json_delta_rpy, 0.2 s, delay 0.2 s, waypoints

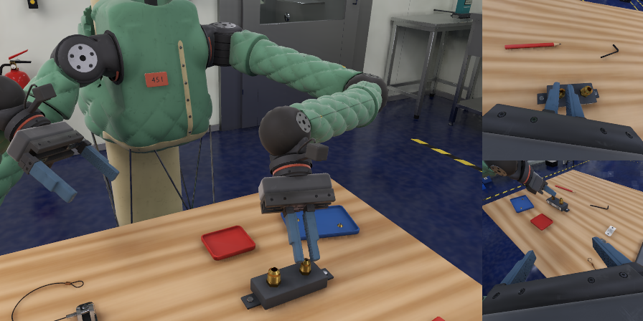R 675 -399 129, 71 44 -55, 63 -75 21, 110. L 945 -167 56, 68 -32 -66, -43 -90 0, 13. Camera 1303 -539 461, -74 52 -44, 57 82 1

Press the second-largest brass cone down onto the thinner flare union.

{"right": {"position": {"x": 0.1, "y": -0.2, "z": -0.2}, "rotation": {"roll": 0.0, "pitch": -0.1, "yaw": 0.0}}, "left": {"position": {"x": -0.7, "y": 0.0, "z": -0.7}, "rotation": {"roll": -1.7, "pitch": -3.8, "yaw": 0.1}, "grip": 0.10}}
